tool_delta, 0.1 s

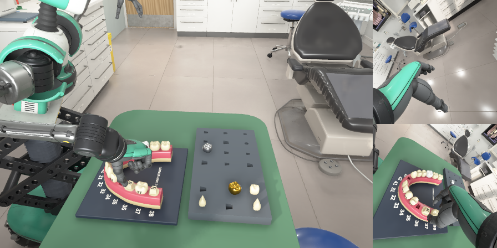R -142 489 510, 0 100 0, 46 0 89, 21, tips 15 22 124, 16 71 125, 7 44 74, -10 41 66, -22 39 58. L -293 305 1470, 0 100 0, -97 0 -22, 96, tips 15 12 123, 21 -106 124, 4 -106 125, -13 -107 122, -28 -104 102. Base. Camera 584, 0 55 84, 100 1 0

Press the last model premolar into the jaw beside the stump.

R472515483500500513499t500500500i500500500m500500500r500499500l501500501 L500500500 B500500500
